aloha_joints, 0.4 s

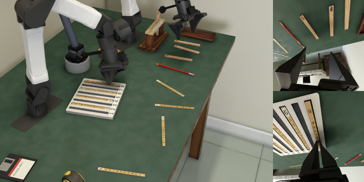R joints 65 4 122 44 102 44, 185 -45 825, 26 7 -96, -34 94 -2, 8. L joints 2 -14 120 49 88 -23, 336 303 912, 42 -4 -91, 40 91 14, 75. Camera 837 -940 1626, -40 68 -61, 86 51 1
[0.032, -0.238, 2.089, 0.860, 1.539, -0.408, 1.00, 1.131, 0.063, 2.135, 0.762, 1.773, 0.762, 0.10]

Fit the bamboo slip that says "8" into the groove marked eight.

[0.032, -0.238, 2.089, 0.860, 1.539, -0.408, 1.00, 1.131, 0.065, 2.135, 0.762, 1.773, 0.762, 0.30]
